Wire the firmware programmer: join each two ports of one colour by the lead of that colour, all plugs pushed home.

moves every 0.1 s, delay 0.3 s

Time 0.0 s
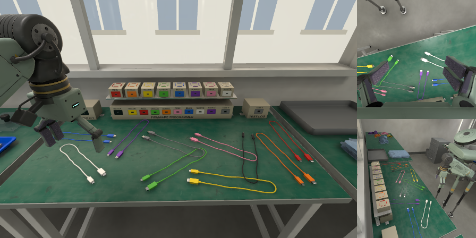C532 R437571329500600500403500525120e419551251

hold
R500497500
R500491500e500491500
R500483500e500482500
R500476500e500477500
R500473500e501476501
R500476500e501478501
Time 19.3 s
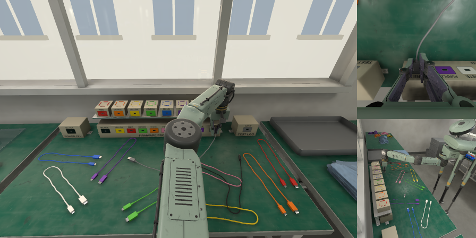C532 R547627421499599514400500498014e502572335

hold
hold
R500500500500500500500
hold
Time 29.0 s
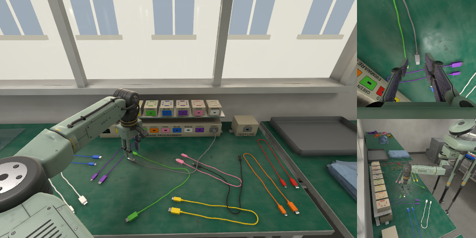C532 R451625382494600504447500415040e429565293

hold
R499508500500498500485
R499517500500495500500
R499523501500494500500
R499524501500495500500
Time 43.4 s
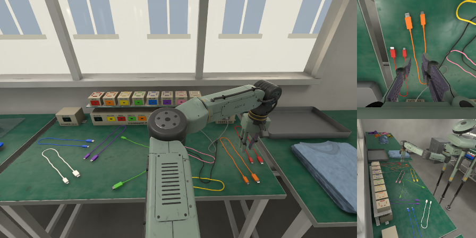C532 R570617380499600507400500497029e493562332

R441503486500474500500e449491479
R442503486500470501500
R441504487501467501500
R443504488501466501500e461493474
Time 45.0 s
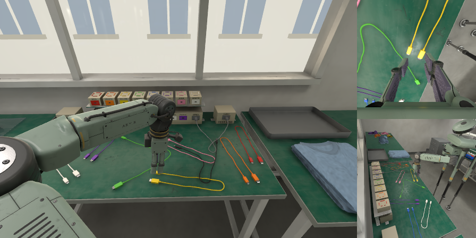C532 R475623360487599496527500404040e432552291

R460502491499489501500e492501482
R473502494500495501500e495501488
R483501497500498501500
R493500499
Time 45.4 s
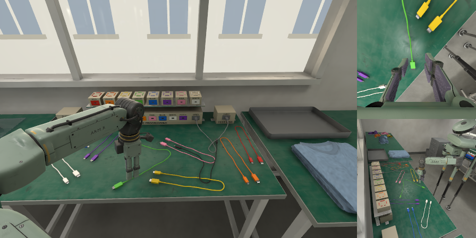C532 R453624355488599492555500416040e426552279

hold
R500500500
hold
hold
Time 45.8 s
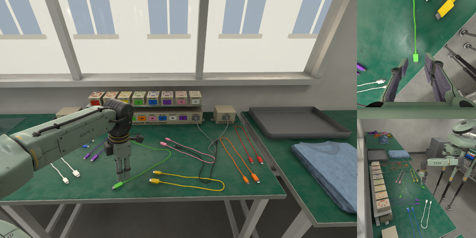C532 R446624354487599491557500418040e424553275

R498508499500499500487
R496517498
R495523498500499500500
R496524498500499500500
R497519499500499500500
R499514500e499504501
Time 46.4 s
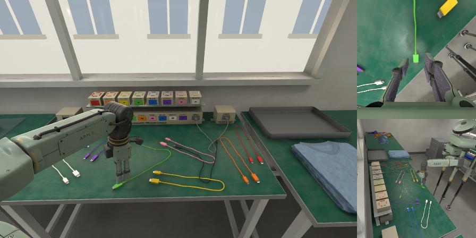C532 R445629353487599491558500419031e423556275

R499508500
R500504500
hold
R500501500500500500473
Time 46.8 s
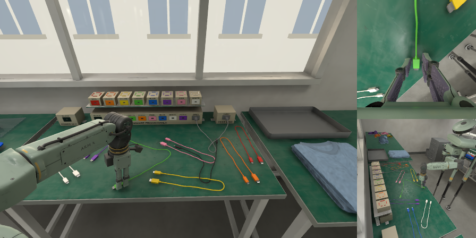C532 R444636353488599490559500419027e422559275

hold
hold
hold
hold
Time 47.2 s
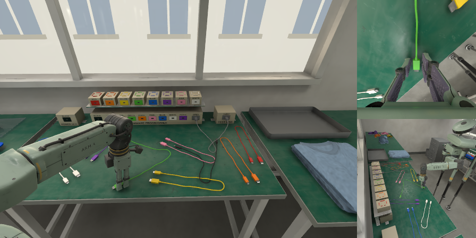C532 R444637353488599490559500419024e422559275

hold
hold
hold
hold
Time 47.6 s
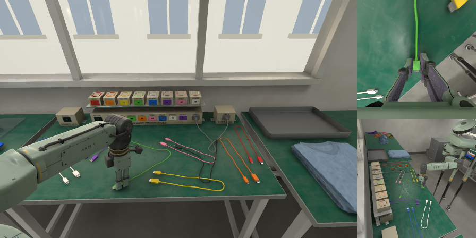C532 R444637353487599490559500419017e422559275

hold
R500493500
R501484501501501500500
R510474505500510500500
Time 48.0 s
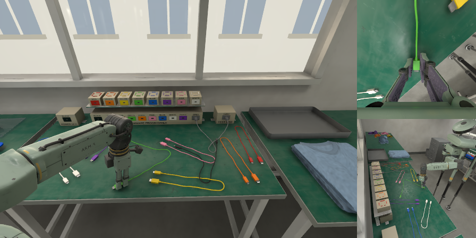C532 R444637353487599490559500419016e422559275

R520470510500521500500
R528475513500531500500e509488512
R530483514500537500500
R532487515500540500500
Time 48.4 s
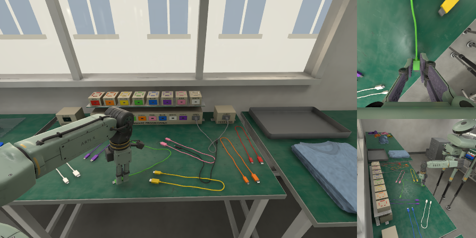C532 R447629355487599492550500413016e423556275

R531490515500540500500e506502514
R531491515500537500500e507501515
R530492515500531500500e507501515
R523494512500521499500
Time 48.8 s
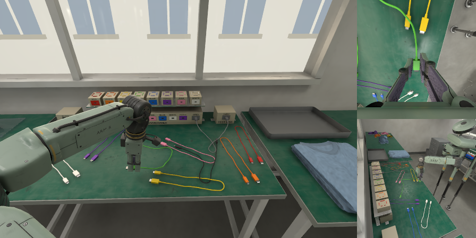C532 R460621360484599501497500400016e426554280

R516496508500512499500
R508498503
hold
R500500500500500500500
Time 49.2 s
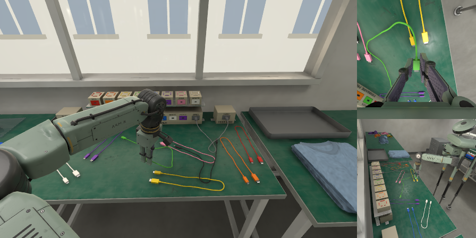C532 R472618366486599507456500410016e429554288

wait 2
B502503500
B503507500
B505512500
B507517500
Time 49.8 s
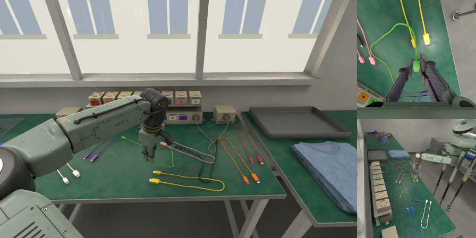C532 R473618367486599507455500410016e430554288

B509522500
B511526500
B513530500
B514534499
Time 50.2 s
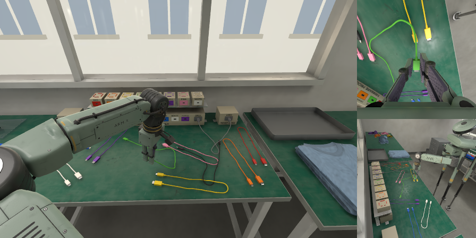C532 R473618367486599507456500410016e430554288

B515537499
B516538500
B516540500
B517541500
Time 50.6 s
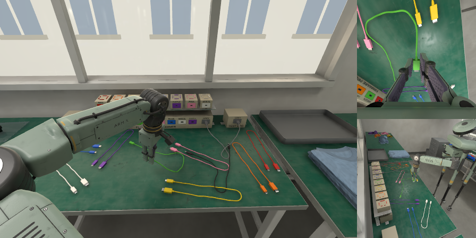C532 R473618367486599507456500410016e430554288

B518543500
B518543500
B517542499
B517542499
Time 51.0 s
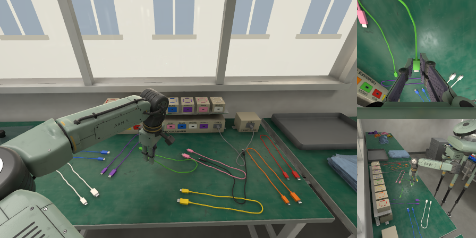C532 R473618367486599507456500410016e430554288

B516539500
B516537500
B515535500
B513532500
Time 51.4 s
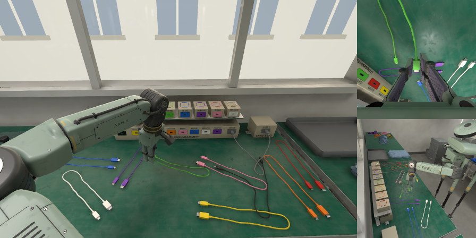C532 R473618367486599507456500410016e428554289

B511528500
B510523499
B508519499
B506514500
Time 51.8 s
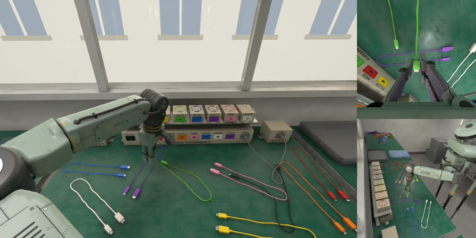C532 R473618367486599507456500410016e430554288

B504510500
hold
hold
hold
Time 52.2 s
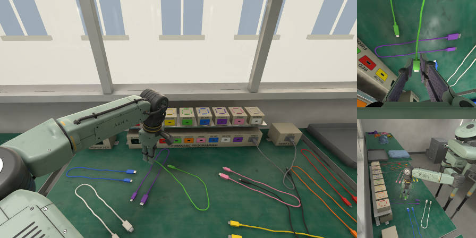C532 R473618367486599507456500410016e430554288

hold
hold
R507500503500504500500
R516500506500510500500
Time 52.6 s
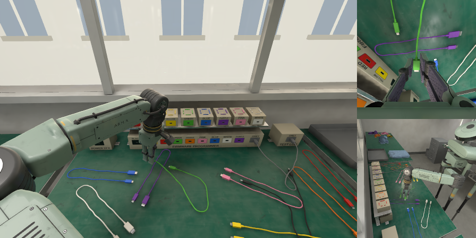C532 R473618367486599507456500410016e430554288

R525500509500521500500
R529500511500531500500e507506514
R532501512500539500500e507508515
R532501513500542500500e507510515
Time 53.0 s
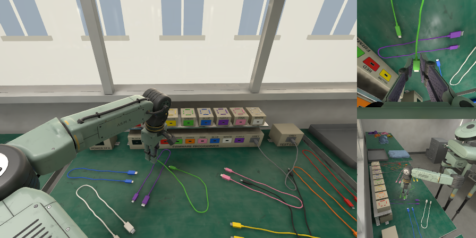C532 R477618368487599508446500416016e431556292

R530502515501541500500e508511516
R528505519501538500500e510512518
R522510525500530500500
R514515530500519500500
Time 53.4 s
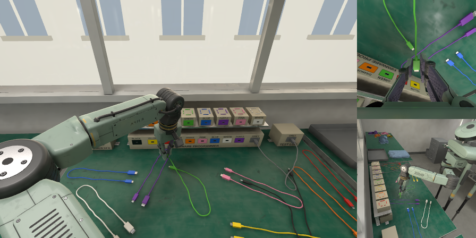C532 R489618373492599513412500453016e434558297

R506516528500509500500
R501513523
R499509517
R499506510
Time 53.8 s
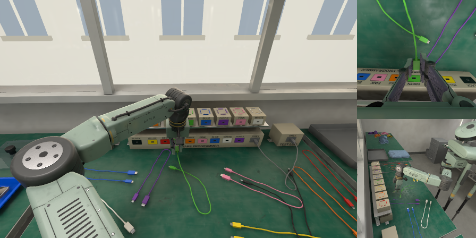C532 R499622383499599515400500495016e440564306

hold
R500500501
hold
hold
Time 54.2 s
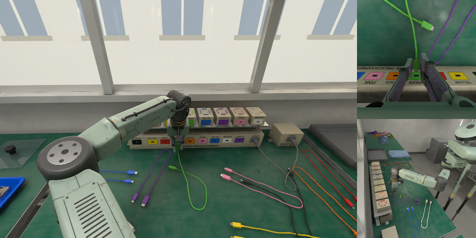C532 R499627391499599515400500498016e444568311

hold
R500499504
R500499508501500499500e503497502
R500500508
R500500507
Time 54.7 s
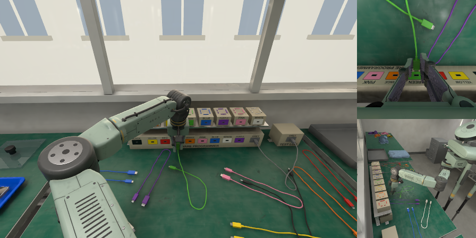C532 R499627392499599515400500498016e444568311

R500500506
R500500505
R500500505
R500500506
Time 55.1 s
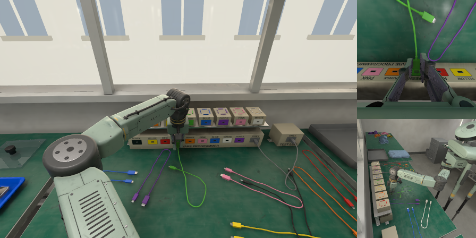C532 R499627395500599516400501498016e445568312

R500500506
hold
hold
hold
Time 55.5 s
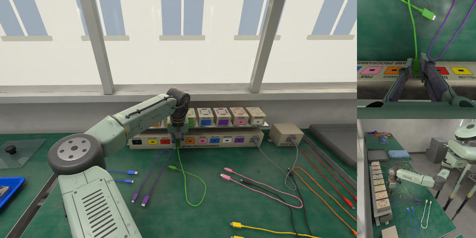C532 R499627396500599515400500498016e446568314

R500500505
R500500507
R500500508
R500500508
hold
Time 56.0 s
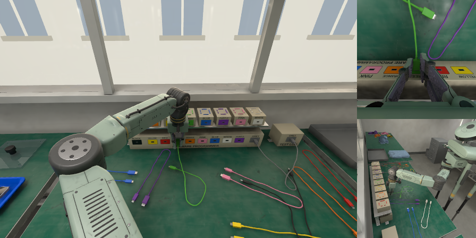C532 R499627397500599515400500498016e447568314

hold
R500500503
R500500499
R500500498
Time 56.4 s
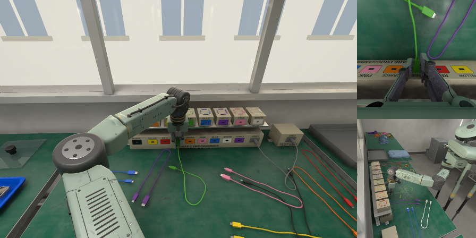C532 R499627398500599514400500498016e448569315

hold
hold
R500500499499500500510
hold
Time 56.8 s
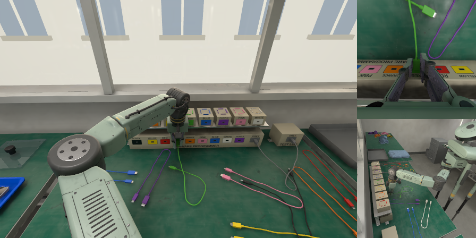C532 R499627397500599517400501498016e446569313

hold
hold
hold
hold
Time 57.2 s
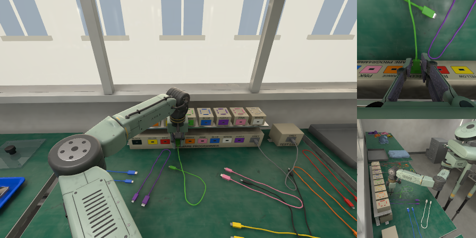C532 R499627397500599516400501498026e447569314

R500492496
R498484490500501500514
R492482478500510500500e483490482
R486485468500521500500e474493473
R485491467500532500500e473501472
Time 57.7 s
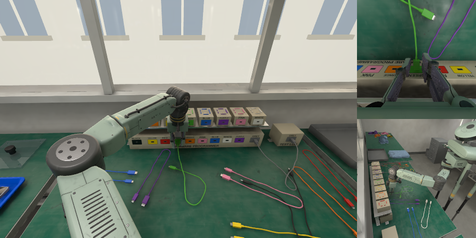C532 R499624395500599516400501498027e446568313

R486497471500541500500e476509475
R488500476499546500500e481513480
R489501479499546500500e486514485
R489501480499546500500e489513488
